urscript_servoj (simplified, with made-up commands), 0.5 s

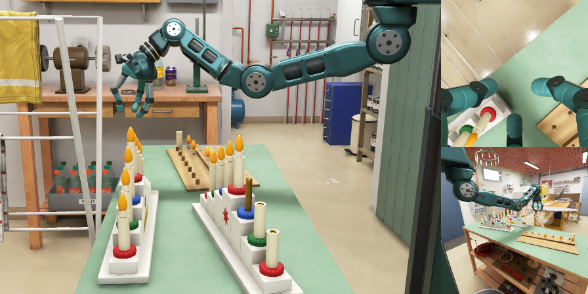R joints 4 66 59 23 -77 148, 754 0 220, 24 1 -97, -84 -50 -22, 44, tips 0 -30 152, 26 15 153, -26 15 153. Torso joints 601. Base. Camera 343 1350 479, 11 -96 -25, -99 -12 1
servoj([0.0688, 1.1464, 1.0380, 0.4039, -1.3435, 2.5882])
rq_move(179)
set_thumb([0.000, -0.030, 0.152])
set_index([0.026, 0.015, 0.153])
set_middle([-0.026, 0.015, 0.153])
set_torso([0.601])
set_base([0.000, 0.000, 0.0000])

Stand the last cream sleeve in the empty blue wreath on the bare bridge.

servoj([0.2410, 1.1134, 0.9865, 0.3939, -1.2189, 2.5580])
set_index([0.026, 0.016, 0.153])
set_middle([-0.027, 0.015, 0.153])
set_base([0.000, 0.000, 0.0004])
